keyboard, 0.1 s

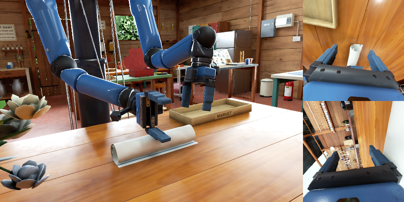R 25 177 537, 48 8 -87, -4 100 7, 93. L 136 183 697, -18 96 -20, 50 -9 -86, 94. Base. Camera 284, -1 22 97, 100 5 0

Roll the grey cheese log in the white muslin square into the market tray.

R> d6 r1 s11
